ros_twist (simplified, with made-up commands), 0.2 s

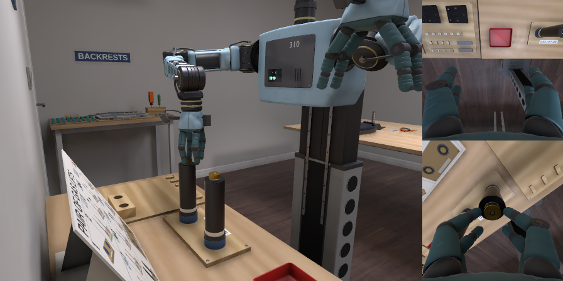R 407 -61 200, -1 0 -100, -66 -75 0, 35, tips 18 -25 131, 19 25 131, -19 25 131, -19 -25 131. L 321 371 412, 0 0 -100, 0 -100 0, 112, tips 19 66 131, 19 -66 131, -19 -66 131, -19 66 131. Base. Camera 758 632 416, -50 -84 -21, -86 51 0

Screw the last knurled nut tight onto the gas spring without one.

right_twist: {linear: {x: -0.003, y: -0.006, z: -0.001}, angular: {x: -0.01, y: 0.02, z: 0.35}}
right_gripper: {position: 0.035}
right_thumb: {thumb_x: 0.000, thumb_y: 0.000, thumb_z: 0.000}
right_index: {index_x: 0.000, index_y: 0.000, index_z: 0.000}
right_middle: {middle_x: 0.000, middle_y: 0.000, middle_z: 0.000}
right_ring: {ring_x: 0.000, ring_y: 0.000, ring_z: 0.000}
left_twist: {linear: {x: 0.000, y: 0.000, z: 0.000}, angular: {x: 0.00, y: 0.00, z: 0.00}}
left_gripper: {position: 0.112}
left_thumb: {thumb_x: 0.000, thumb_y: 0.000, thumb_z: 0.000}
left_index: {index_x: 0.000, index_y: 0.000, index_z: 0.000}
left_middle: {middle_x: 0.000, middle_y: 0.000, middle_z: 0.000}
left_ring: {ring_x: 0.000, ring_y: 0.000, ring_z: 0.000}
cmd_vel: {linear: {x: 0.000, y: 0.000}, angular: {z: 0.00}}
